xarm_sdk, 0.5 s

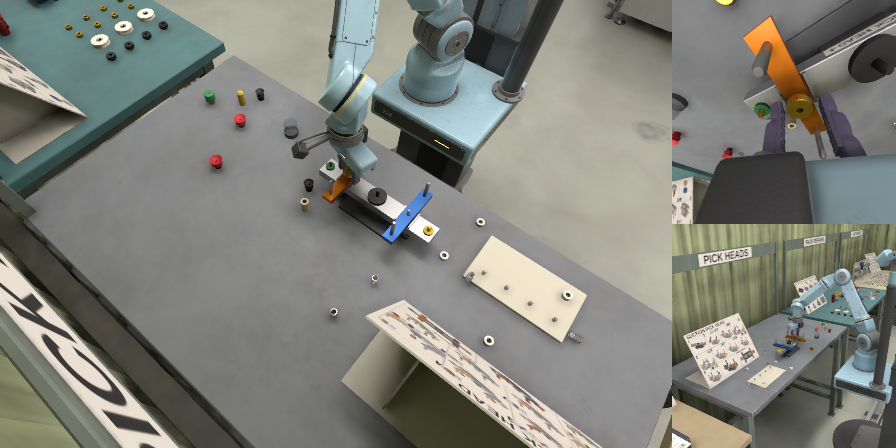R 516 56 91, 0 0 -100, 29 96 0, 35. Base. Camera 950 380 775, -40 -31 -86, -63 77 1
arm.set_servo_cartesian([516.1, 56.1, 91.2, 179.9, -0.2, 163.3])
arm.set_gripper_position(415)
base.move(0.0, 0.0, 0.0)

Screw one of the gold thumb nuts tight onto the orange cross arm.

arm.set_servo_cartesian([520.2, 59.2, 91.1, 179.8, -0.3, 174.8])
arm.set_gripper_position(2)
base.move(0.0, -0.1, 0.0)
